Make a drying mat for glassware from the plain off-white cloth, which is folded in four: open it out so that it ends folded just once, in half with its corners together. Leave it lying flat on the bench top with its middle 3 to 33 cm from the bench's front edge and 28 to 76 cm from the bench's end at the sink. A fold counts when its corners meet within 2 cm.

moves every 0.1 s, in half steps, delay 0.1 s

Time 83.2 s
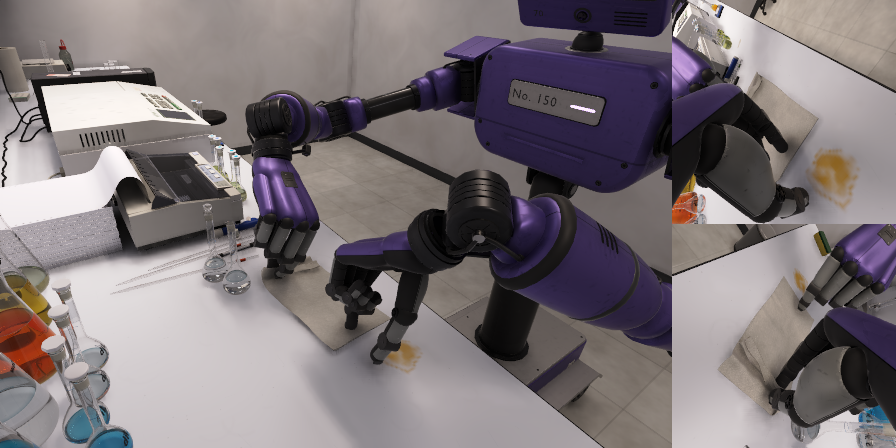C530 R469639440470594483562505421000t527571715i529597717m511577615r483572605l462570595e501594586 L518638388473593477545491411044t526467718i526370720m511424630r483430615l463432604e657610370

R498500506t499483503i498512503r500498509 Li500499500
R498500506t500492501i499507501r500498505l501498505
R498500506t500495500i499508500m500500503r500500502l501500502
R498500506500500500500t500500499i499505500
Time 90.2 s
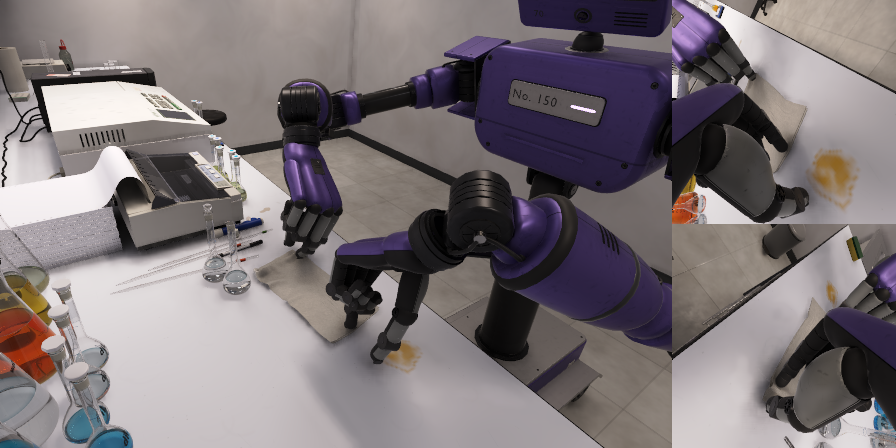C530 R479638462462592493562519424006t526559718i527606720m511576630r483570616l462568604e498592604 L518638388473593477545491411045t526467718i526368720m511424630r483430615l463432604e657610370

R497500501500500500500i500498500
R497494497498500499500
R495486491495500496500i500498499 Li500500499
R494480489493500495500
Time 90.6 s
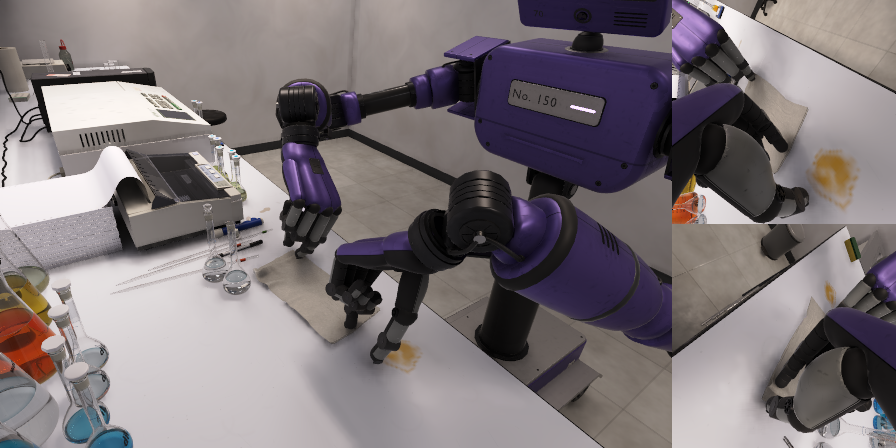C530 R479637462463592491562518424005t526559718i527605720m511576630r483570616l462568604e498592604 L518638388473593477545491411045t526467718i526369720m511424630r483430615l463432604e657610370

R493478491493500495500i500501500
R493482491495500496500 Li500501500
R491484492494500498500
R492488492494500498500 Li501501501
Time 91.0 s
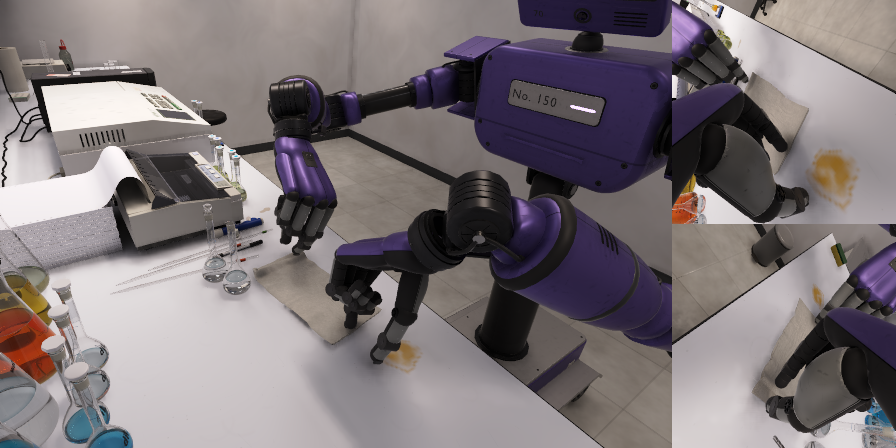C530 R477633459467593487563512423005t526559718i527604719m511576630r483570616l462568604e498592603 L518638388473593477545491411045t526467718i526368719m511424630r483430615l463432604e657610370

hold
R500498500
hold
hold
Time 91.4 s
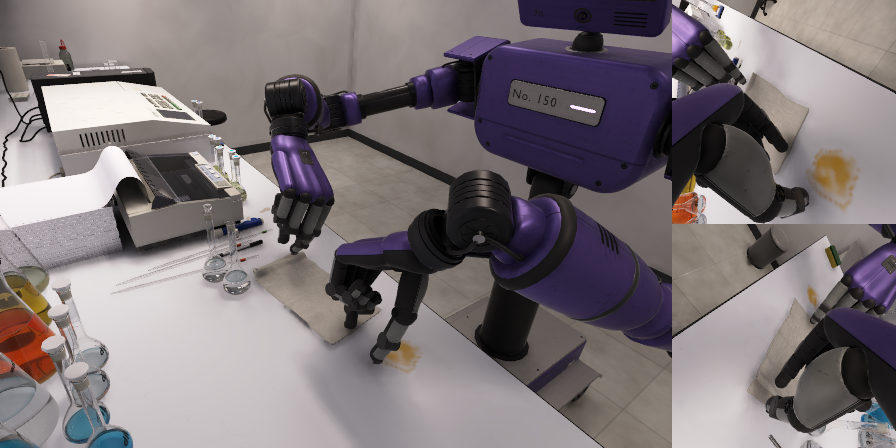C530 R476632458468594486563510423005t526559718i527604720m511576630r483570616l462568604e498592602 L518638388473593477545491411045t526467718i526369720m511424630r483430615l463432604e657610370

R502502496496498498500 Li500501500
R501508492493494495500
R500516489492492492500
R498518490492492492500
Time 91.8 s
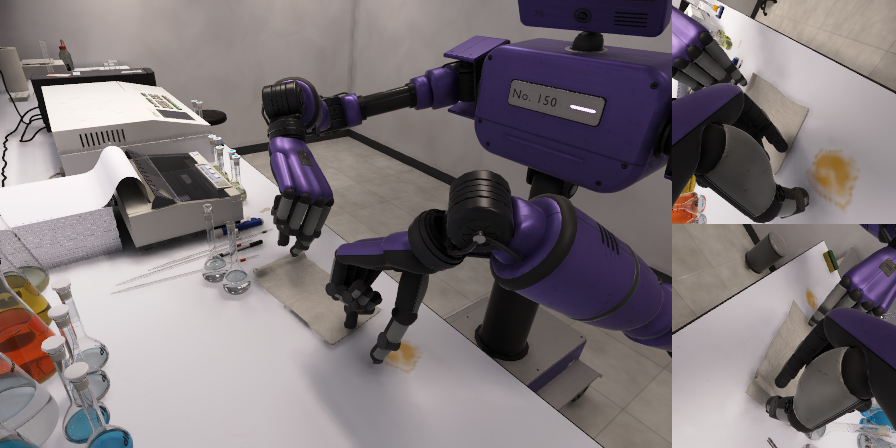C530 R476634456471594482566506425005t526559718i527604720m511576630r483570616l462568604e498594603 L518638388473593477545491411045t526467718i526369720m511424630r483430615l463432604e657610370

R499518493492494494500
R500518496492494494500 Li501501500
R500518500
R500512500496500498500
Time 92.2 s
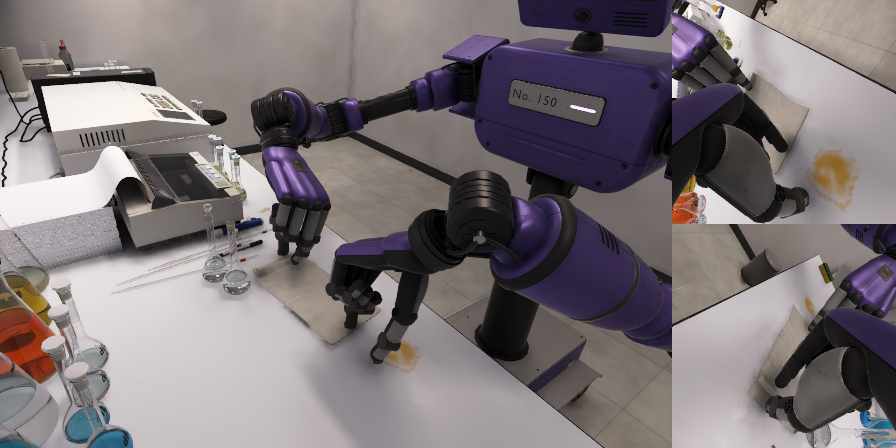C530 R476638454477594475570498428005t526559718i527604720m511576630r483570616l462568604e500599603 L518638388473593477545491411045t526467718i526369719m511424630r483430615l463432604e657610370

hold
hold
R502502501t501500500
Li500501500
Ri500499500
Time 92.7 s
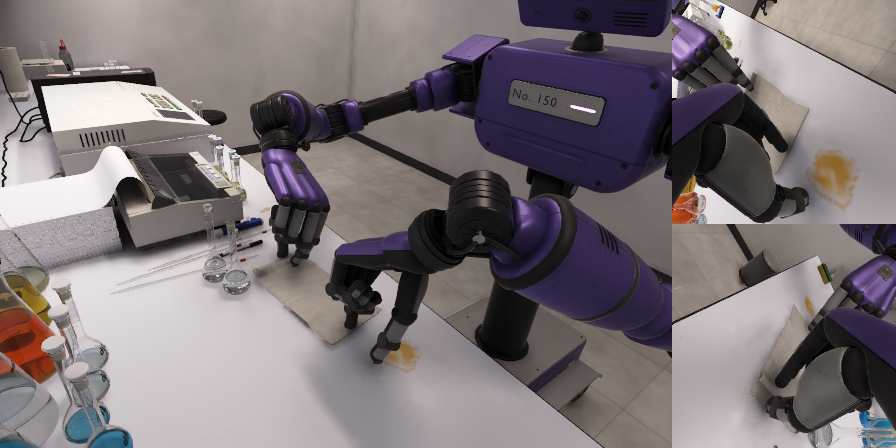C530 R476639454477594474569497428005t525559717i527604720m511576630r483570616l462568604e500600603 L518638388473593477545491411045t526467718i526369719m511424630r483430615l463432604e657610370

R499504502503500499500t501504499i500496499m500500499r500500499l501500499
R499506502504500500500t502512497i502488497m500500495r500501496l501501496e502492475
R503506499504500502500t503523493i504477492m500499494r500500495
R505504498503500503500t504530489i505471488m500499494r500500495l501501496
R505502498m500500494r500500495l501501496
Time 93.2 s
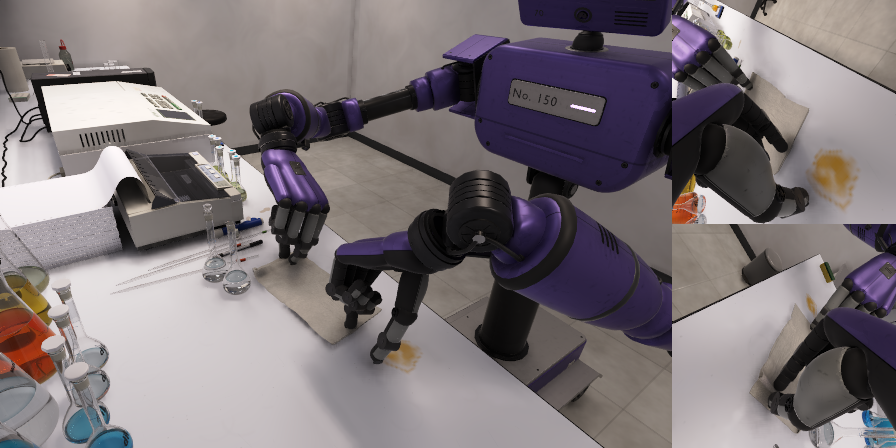C530 R476640454476594476569499428000t527570715i529593716m511576626r483571612l463569601e500599602 L518638388473593477545491411045t526467718i526369719m511424630r483430615l463432604e657610371

R505502498i504480491m500500494r500500495l501501496
R506502496502500501500t503521492m500500495r499501495l501501496
Rt503522492i504479491m500500495r499501495l500501496
R504502500m500500495r499501495l500501496
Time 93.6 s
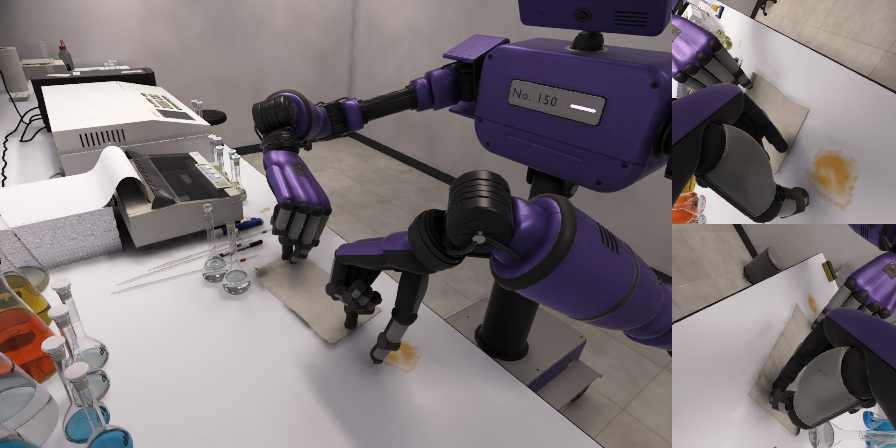C530 R477640453475594477569500428000t527572714i530591716m511576619r483571606l463570596e500598601 L518638388473593477545491411044t526467718i526369719m511424630r483430615l463432604e657610371

Rm500500495r500501495l500501496
R502502501m500501495r500501496l500501496
Rt502522492i503478491r500502497l500501497
Rm500502497r499502498l500501498
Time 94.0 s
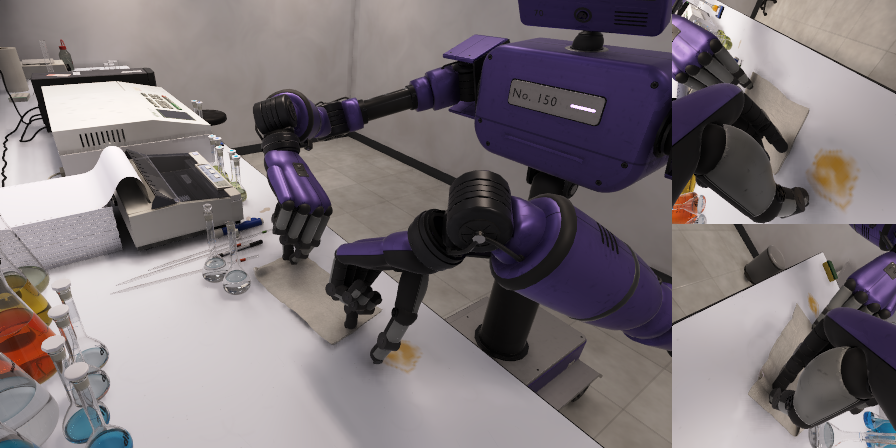C530 R477640453475594477569501428000t527572714i530591716m511577613r483572600l462572591e500598601 L518638388473593477545491411044t526467718i526369719m511424630r483430615l463432604e657610371

Ri504478491r499503499
Rt503521492i504480492r499503499
R498502504t502516494i503485494
R497500507499500502500t502514495i502487495
R496500509498500499500t501508498i501492497m500499503r500499503l501499503
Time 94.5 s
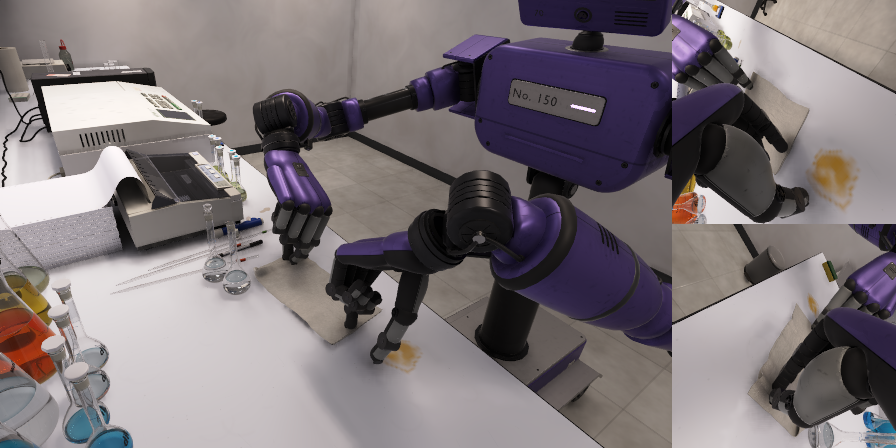C530 R477639453475594477569501428000t527572715i530592717m512579610r482575598l461573589e500598601 L518638388473593477545491411044t526467718i526369719m511424630r483430615l463432604e657610371

R496496509497500497500t500496501i499504501m500500508r500496511l501498506
R501490509495500496500t499486503i497514503m500496514r500497509l502495510
R506486511492500492500t499486502i497515502m499499515r500497512l501497511
R512488514491500492500i498511502r500499508
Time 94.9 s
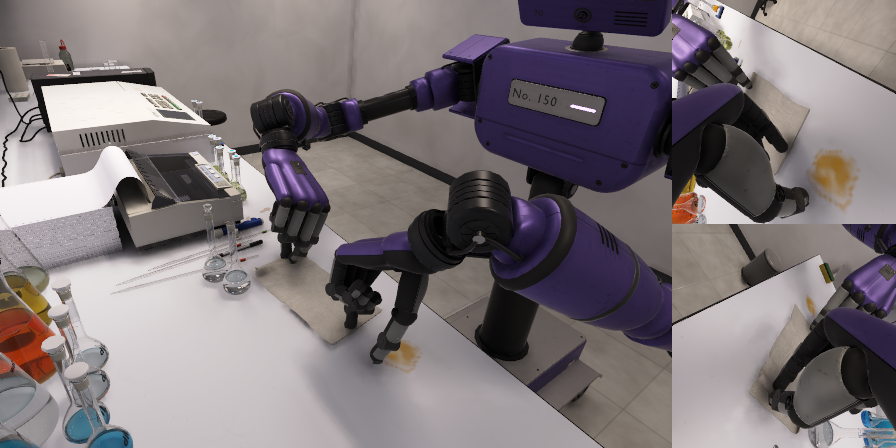C530 R476639455477594475569498428000t527567716i529597718m512577618r482572607l462570595e500599604 L518638388473594477545491411044t526467718i526369719m511424630r483430615l463432604e657610371

R511492515491500492500i499504500m499500504r500498505l501500503
R513496514492500492500i500501500m500500503r500500503l501500502
R516498513494500493500
R515500511496500494500m499500502 Li501500501
